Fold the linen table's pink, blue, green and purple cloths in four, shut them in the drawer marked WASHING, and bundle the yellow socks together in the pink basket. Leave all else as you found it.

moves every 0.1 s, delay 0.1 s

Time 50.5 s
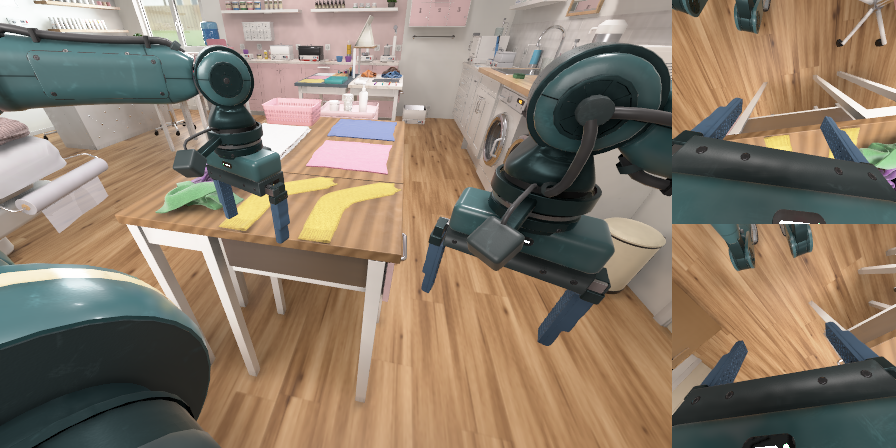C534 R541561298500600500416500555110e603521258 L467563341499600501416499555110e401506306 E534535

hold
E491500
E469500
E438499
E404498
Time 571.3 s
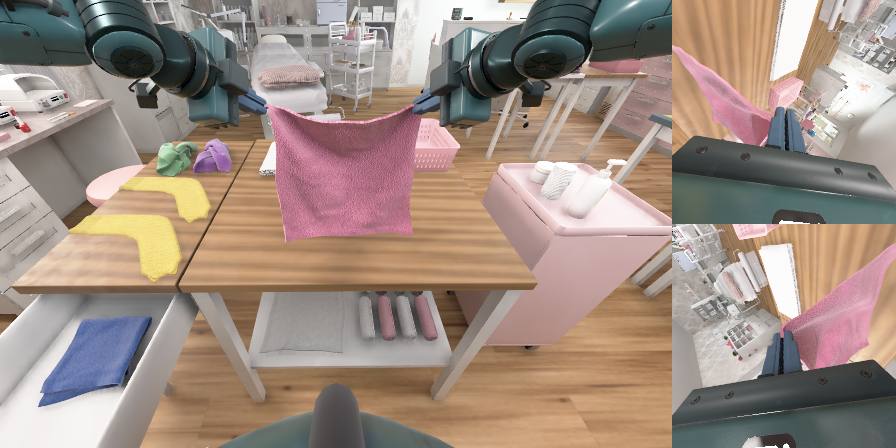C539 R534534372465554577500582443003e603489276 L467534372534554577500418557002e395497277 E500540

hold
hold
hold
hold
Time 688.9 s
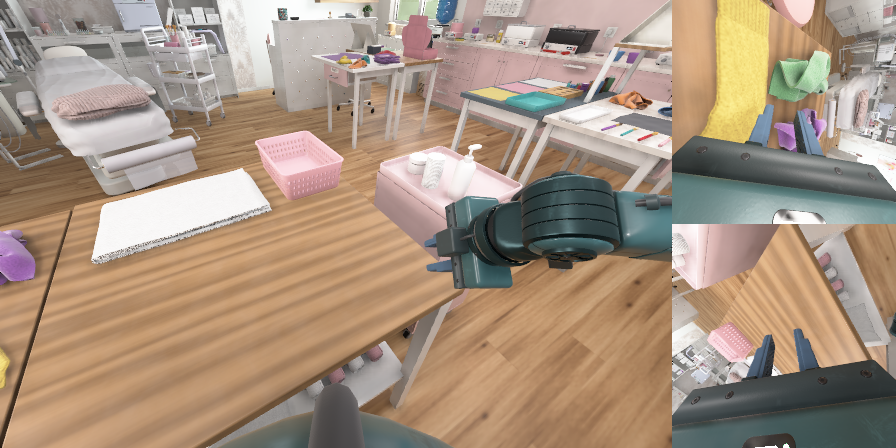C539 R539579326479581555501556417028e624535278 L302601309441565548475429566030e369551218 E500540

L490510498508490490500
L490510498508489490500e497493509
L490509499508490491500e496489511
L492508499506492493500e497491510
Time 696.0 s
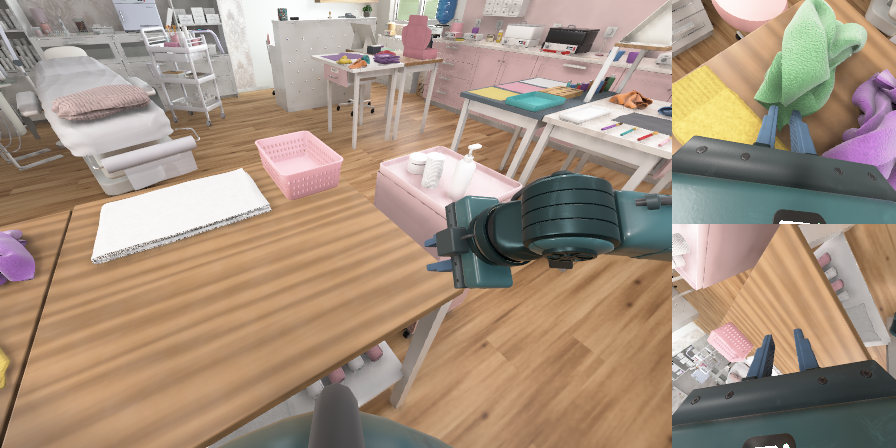C539 R539578326479581555501556417028e624535278 L288615318440574531546500589014e369544253 E500540

L499502499500500500494
hold
L500503499499500499495
hold
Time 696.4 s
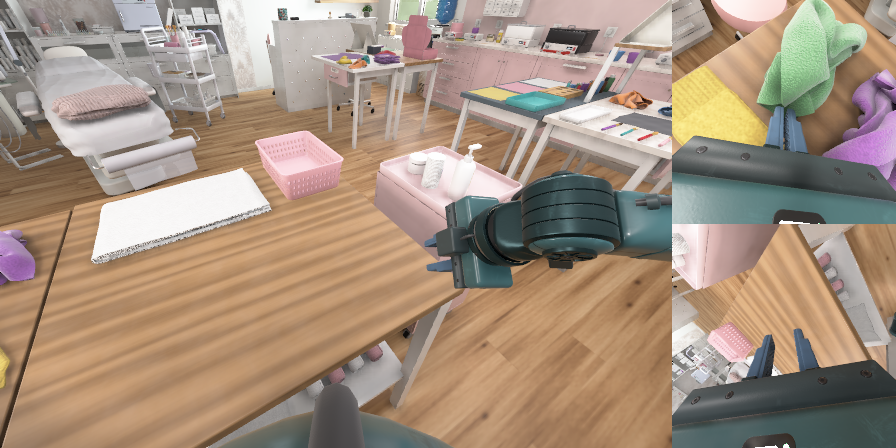C539 R539578326479581555501556417028e624535278 L288615318440574531546499589000e369544253 E500540

hold
hold
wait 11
L502501497499499500540
L505499495499499500540
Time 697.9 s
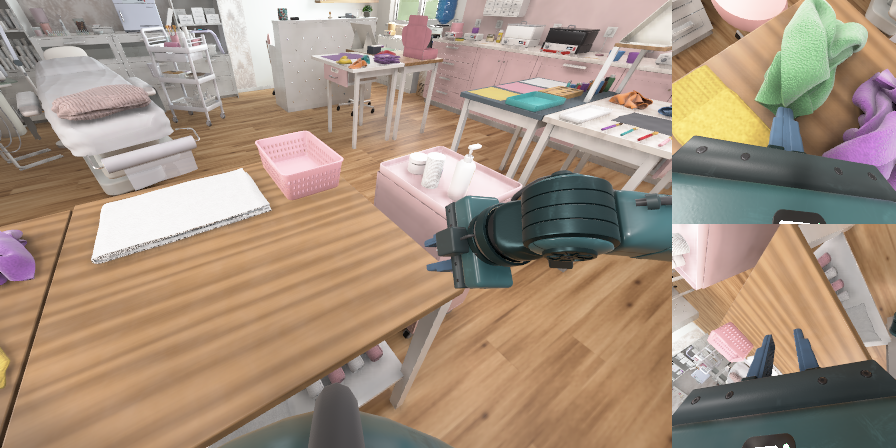C539 R539578326479581555501556417028e624535278 L288615318441574531546500589000e369543252 E500540

L509495493500500500540
L510492492500501501540
L505492491501504502532
L499495490502508504500
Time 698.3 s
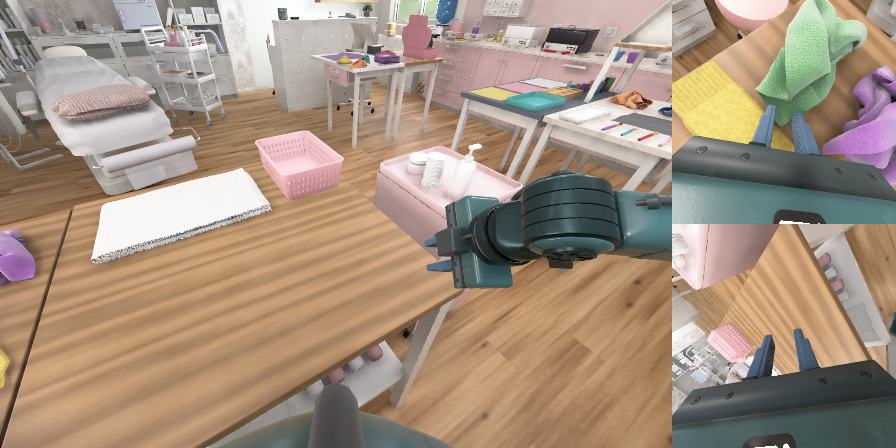C539 R539578326479581555501556417028e624535278 L292613315440574531546500589034e367541244 E500540

L493497490503509504500
L490498491503509504500
L487500491502507503500
L486500491501505503500
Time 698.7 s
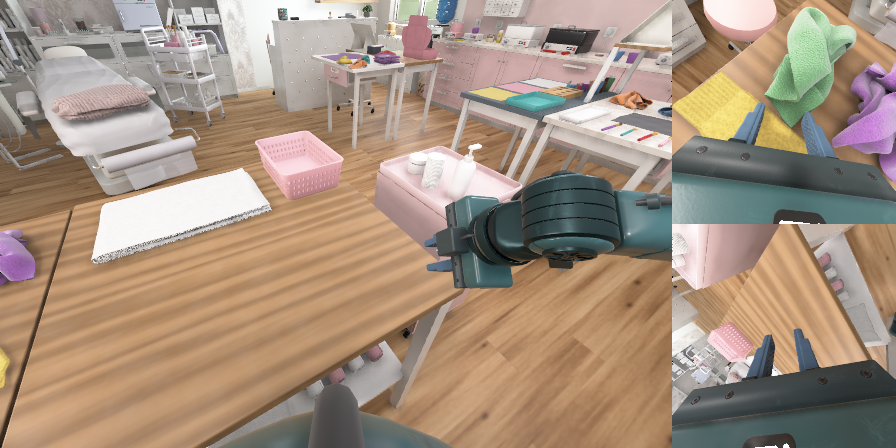C539 R539578326479581555501556417028e624535278 L289612311441569541557500582052e367541238 E500540

L489499494501504502500
L492499496501503501500
hold
hold
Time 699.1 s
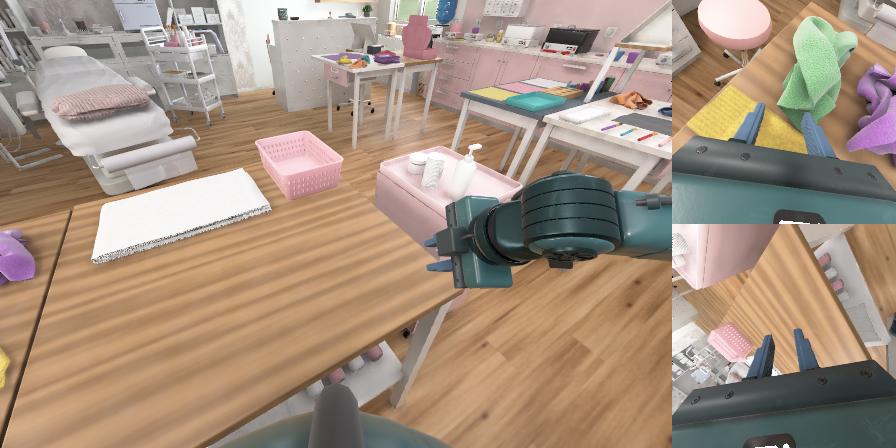C539 R539578326479581555501556417028e624535278 L284612308441567545561500579052e367541239 E500540

hold
L500500499500500500460
L500500500500500500460
L500500500500500500460
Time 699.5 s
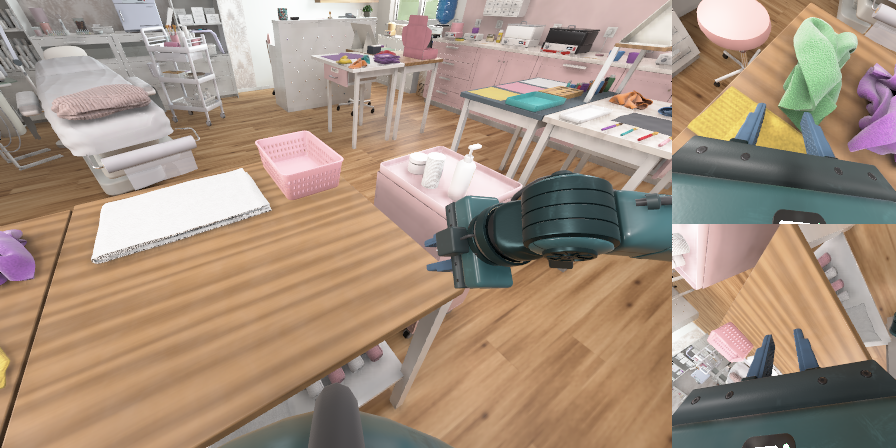C539 R539578326479581555501556417028e624535278 L284612308441567545561501579041e367541239 E500540

L500501500500500500460
hold
hold
hold
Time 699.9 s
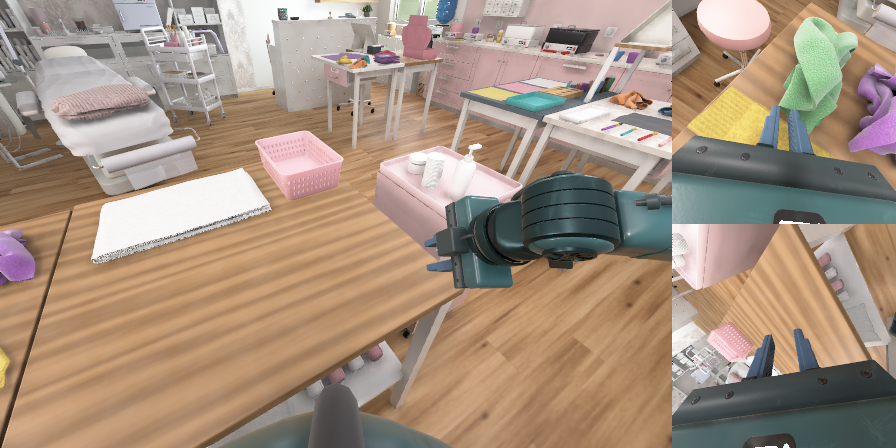C539 R539578326479581555501556417028e624535278 L284612308441567545561501579005e367541239 E500540

hold
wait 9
L500499500
hold
hold
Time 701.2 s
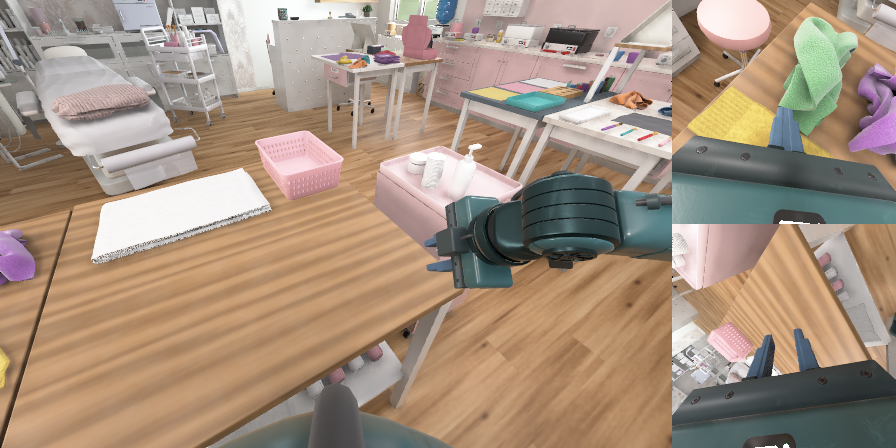C539 R539578326479581555501556417028e624535278 L284612308441567545561501579000e367541239 E500540

L500500500500499500540
L500500500500499500540
L500500500500498499540
L500500500499497499537
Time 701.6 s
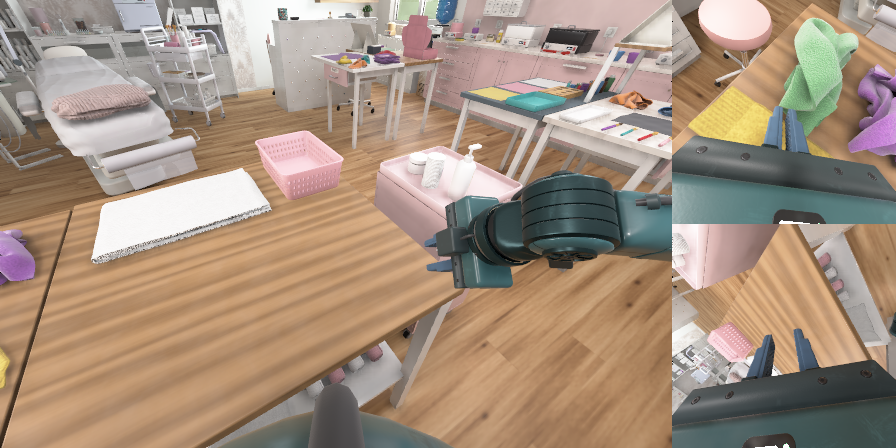C539 R539578326479581555501556417028e624535278 L284612308441567544560500580016e367541239 E500540

L499500501499496498500
L499500501499496498500
L500500501499496498500e501501504
L500500502499496498500e501502505
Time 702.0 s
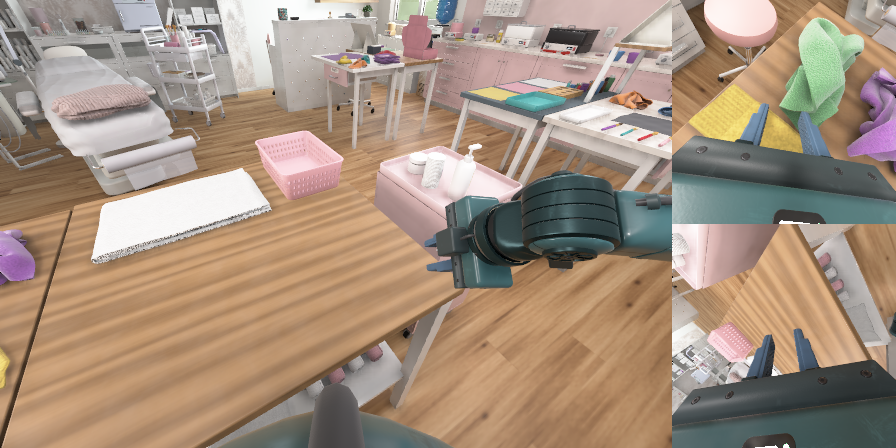C539 R539578326479581555501556417028e624535278 L284612308440570540556500583048e367542240 E500540

L499500502499496498500e501502506
L499501501498496498500e501502506
L499501501498496498500
L498501503499497498500
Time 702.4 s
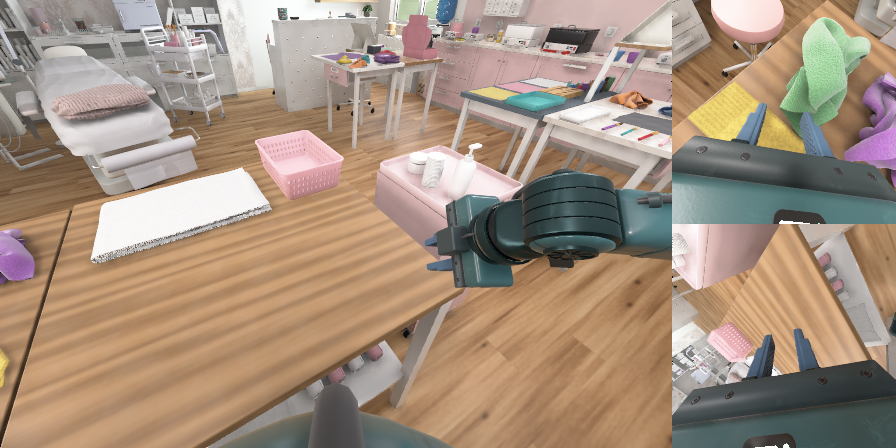C539 R539578326479581555501556417028e624535278 L284612309440572535551500586048e367542243 E500540

L497502503500498499500e502504509
L496502503e502507507
L496503503e502510506
L496503503e502509506
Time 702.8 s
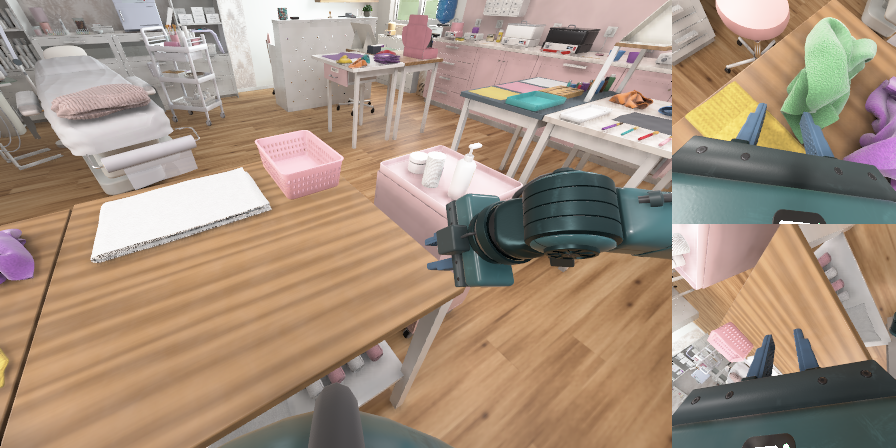C539 R539578326479581555501556417028e624535278 L282612310440573533548500587048e368544246 E500540

L495503502
L495501504
L495501504
L495502504
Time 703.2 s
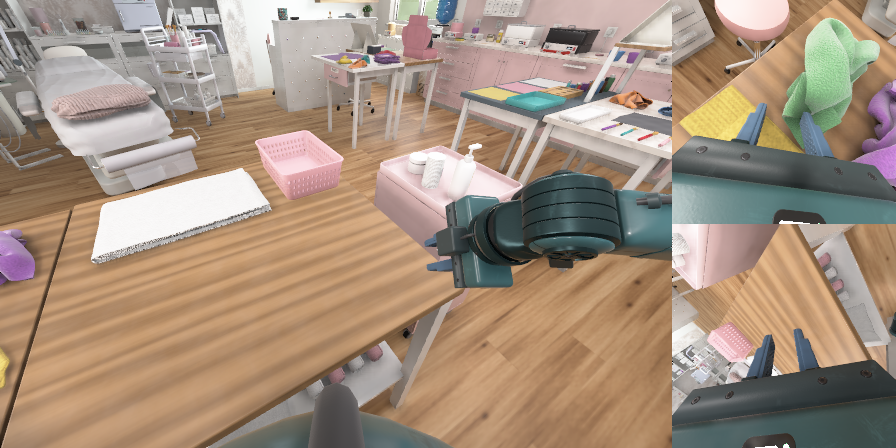C539 R539578326479581555501556417028e624535278 L280614311440573533548500587048e369548250 E500540

L495501504
L496501504
L495501503
L495501503
